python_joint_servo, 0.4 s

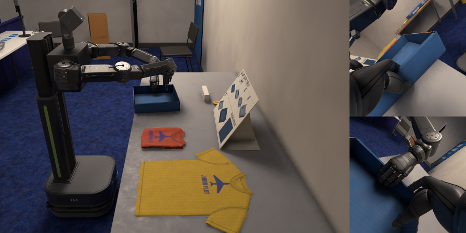R joints 84 -9 -74 23 109 -77 -73, 604 97 70, 1 6 -100, -17 98 5, 77, tips 12 -6 105, 18 82 106, 3 87 105, -11 85 103, -23 84 88. L joints 78 50 -90 88 125 -57 -68, 513 145 17, -1 -16 -99, 1 99 -16, 4, tips 13 -42 102, 17 -59 105, 3 -58 104, -11 -56 102, -23 -58 91. Torso joints 609. Base. Camera 628 -1746 808, 2 89 -46, 100 -2 1
right.servo_j([1.464, -0.164, -1.284, 0.395, 1.910, -1.337, -1.279])
right.gripper.move(0.077)
right.move_thumb(0.012, -0.006, 0.105)
right.move_index(0.018, 0.082, 0.106)
right.move_middle(0.003, 0.087, 0.105)
right.move_ring(-0.011, 0.085, 0.103)
right.move_little(-0.023, 0.084, 0.088)
left.servo_j([1.366, 0.868, -1.562, 1.536, 2.187, -0.999, -1.181])
left.gripper.move(0.004)
left.move_thumb(0.013, -0.042, 0.102)
left.move_index(0.017, -0.059, 0.105)
left.move_middle(0.003, -0.058, 0.104)
left.move_ring(-0.011, -0.056, 0.102)
left.move_little(-0.023, -0.058, 0.091)
torso.move(0.609)
base.move(0.000, 0.000, 0.000)

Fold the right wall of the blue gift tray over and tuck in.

right.servo_j([1.470, -0.234, -1.306, 0.265, 1.891, -1.361, -1.326])
right.gripper.move(0.062)
right.move_thumb(0.012, -0.006, 0.104)
right.move_index(0.018, 0.086, 0.105)
right.move_middle(0.003, 0.069, 0.108)
right.move_little(-0.023, 0.085, 0.088)
left.servo_j([1.365, 0.865, -1.559, 1.527, 2.193, -1.005, -1.188])
left.gripper.move(0.001)
left.move_thumb(0.011, -0.043, 0.101)
left.move_index(0.018, -0.058, 0.105)
left.move_middle(0.004, -0.058, 0.104)
left.move_ring(-0.010, -0.054, 0.101)
left.move_little(-0.023, -0.059, 0.091)
torso.move(0.608)
